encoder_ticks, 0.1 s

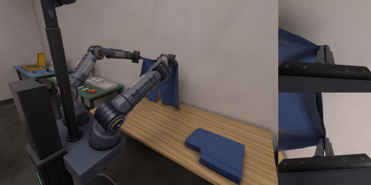R joints 3 56 40 50 70 -31 -28, 839 -143 1248, 98 0 -22, 22 1 98, 4. L joints -14 49 -22 51 -2 5 88, 838 216 1247, 97 0 -22, 22 0 97, 3. Torso joints 562. Base. Camera -277 -639 1458, 72 57 -38, 63 -78 2
2086,2681,2501,2611,2841,1699,1733,4,1884,2607,1797,2627,2023,2103,3054,3,562,0,0,2048

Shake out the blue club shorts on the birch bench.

2123,2636,2486,2753,2761,1679,1871,5,1858,2561,1775,2766,2025,2038,3053,6,562,0,0,2048
